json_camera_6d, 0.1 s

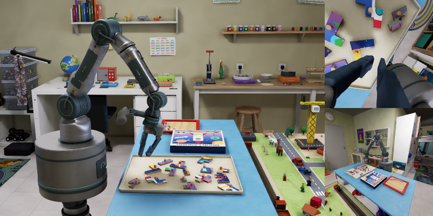R -89 202 1652, -27 94 20, -95 -23 -20, 15. Base. Camera 1475, -1 -97 -24
{"arm": {"position": [-0.089, 0.202, 1.652], "rotation": [0.147, 0.241, -0.959, -0.952, -0.228, -0.203], "gripper": 0.015}, "base": [0.000, 0.000, 0.000]}

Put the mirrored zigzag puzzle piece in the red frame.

{"arm": {"position": [-0.098, 0.219, 1.584], "rotation": [-0.001, 0.237, -0.971, -0.963, -0.262, -0.063], "gripper": 0.015}, "base": [0.000, 0.000, 0.000]}
